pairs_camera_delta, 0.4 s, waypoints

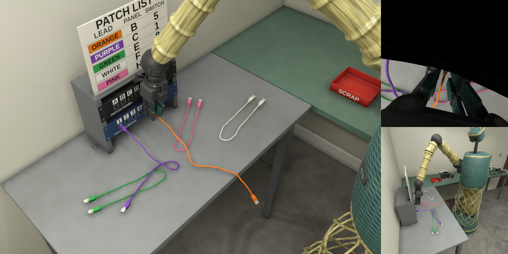R -132 -56 1339, -10 61 78, 69 -52 50, 23. Base. Camera 1029, -2 -70 -72

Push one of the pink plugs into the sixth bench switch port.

position x=+26 y=-9 z=-44 rotation rx=+0.1 ry=+0.5 rz=+0.8 grip=+5 | base forward=+0 left=+0 turn_left=+0.0
